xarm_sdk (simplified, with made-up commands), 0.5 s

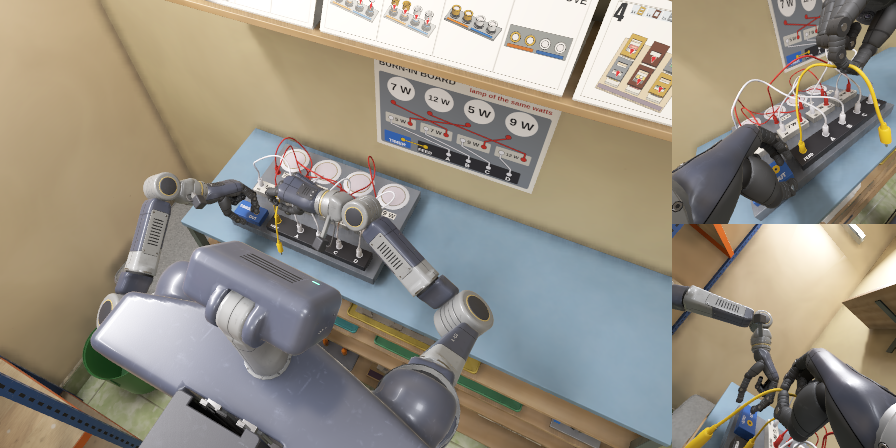R 404 282 217, -1 67 -74, 0 74 67, 0, tips 18 39 106, 19 51 108, 7 45 63, -10 43 56, -22 42 51. L 400 392 109, -1 -40 -92, -97 24 -9, 26, tips 15 -27 124, 24 -68 126, 6 -67 126, -10 -41 63, -22 -39 57. Base. Camera -108 -265 1202, 44 33 -83, 48 -87 -9
right.set_servo_cartesian([403.7, 281.7, 216.9, 138.1, -0.1, -179.6])
right.set_gripper_position(0)
right.move_thumb(18.2, 38.8, 106.1)
right.move_index(19.4, 50.7, 107.7)
right.move_middle(6.6, 44.8, 62.6)
right.move_ring(-10.4, 43.0, 55.7)
right.move_little(-21.9, 41.9, 50.7)
left.set_servo_cartesian([399.6, 392.3, 108.8, -174.3, -22.9, -106.0])
left.set_gripper_position(229)
left.move_thumb(15.1, -26.7, 124.4)
left.move_index(24.0, -67.9, 125.5)
left.move_middle(5.7, -67.0, 125.6)
left.move_ring(-9.8, -41.4, 63.3)
left.move_little(-21.8, -39.5, 56.5)
base.move(0.0, 0.0, 0.0)

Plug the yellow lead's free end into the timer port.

right.set_servo_cartesian([417.1, 359.8, 221.9, 138.0, -0.1, -179.7])
right.set_gripper_position(2)
right.move_thumb(18.7, 46.3, 102.0)
right.move_index(20.9, 43.8, 103.5)
right.move_middle(6.6, 44.6, 62.7)
right.move_ring(-10.6, 43.3, 55.4)
right.move_little(-21.3, 41.4, 50.6)
left.set_servo_cartesian([397.1, 434.1, 120.1, -180.1, -30.2, -91.7])
left.set_gripper_position(231)
left.move_thumb(15.3, -26.4, 124.0)
left.move_index(23.9, -68.1, 125.6)
left.move_middle(6.6, -67.0, 125.6)
left.move_ring(-9.8, -40.2, 65.4)
left.move_little(-21.6, -39.5, 59.2)
base.move(0.1, -0.2, 0.0)
